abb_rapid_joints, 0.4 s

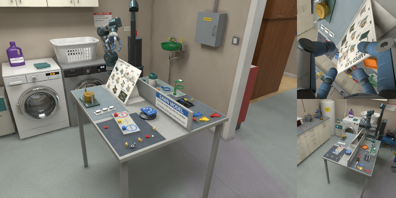R joints -45 -72 -27 99 76 60 -134, 253 407 1231, 26 56 -78, -96 22 -16, 68, tips 0 -43 158, 43 0 158, 0 43 157, -43 0 158. Torso joints 570. Base. Camera 947 2195 1667, -46 -77 -44, -86 50 3
MoveAbsJ [-45.0,-72.3,-26.5,98.8,75.8,59.7,-133.8], vmax, fine, tool0;
g_MoveTo 68.0;
Set_thumb [0.0,-43.5,157.6];
Set_index [43.4,0.0,157.6];
Set_middle [0.0,43.5,157.3];
Set_ring [-42.9,0.0,157.7];
Set_torso [569.6];
Set_base [0.0,0.0,0.0];

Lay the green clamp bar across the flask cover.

MoveAbsJ [-53.4,-79.3,-23.8,97.8,76.3,58.9,-142.7], vmax, fine, tool0;
g_MoveTo 67.8;
Set_thumb [0.0,-43.3,157.1];
Set_index [43.0,0.0,157.0];
Set_middle [0.0,43.9,156.8];
Set_ring [-43.6,0.0,157.0];
